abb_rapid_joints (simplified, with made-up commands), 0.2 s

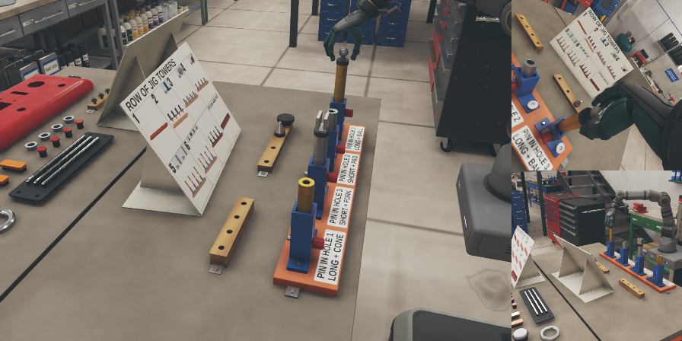R joints -18 15 -51 82 40 65 -55, 515 -122 1140, 0 -1 -100, 97 26 0, 39, tips 13 13 104, 18 65 106, 3 64 105. Torso joints 531. Base. Camera 419 1027 1521, 23 -81 -54, -96 -27 0
MoveAbsJ [-17.7,14.6,-51.0,81.8,40.4,65.0,-54.6], v10, fine, tool0;
g_MoveTo 38.8;
Set_thumb [13.2,13.2,104.5];
Set_index [18.2,64.9,105.6];
Set_middle [2.9,64.3,105.3];
Set_torso [531.2];
Set_base [0.0,0.0,0.0];

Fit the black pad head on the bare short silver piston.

MoveAbsJ [-15.9,15.7,-51.1,74.4,40.2,70.9,-51.6], v150, fine, tool0;
g_MoveTo 68.1;
Set_thumb [13.2,-3.8,104.5];
Set_index [18.2,81.9,105.5];
Set_middle [3.9,81.3,105.3];
Set_base [-0.1,-0.2,0.0];
